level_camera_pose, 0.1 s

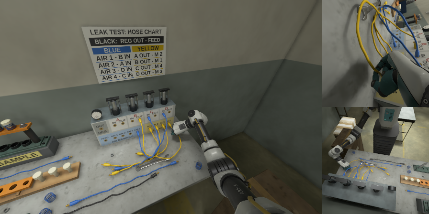R 106 629 589, -20 84 51, -93 0 -37, 0, tips 17 41 107, 19 51 108, 7 45 64, -10 42 58, -22 41 52. Base. Head -22 33. Camera 1499, 0 56 83, 100 -1 0
R526657397480584551407500463000t500500500i500500500m500500500r500500500l500500500 B500500500 E500500

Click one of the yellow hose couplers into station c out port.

R530654391480584550407500463000t501506497i501494496l501499501
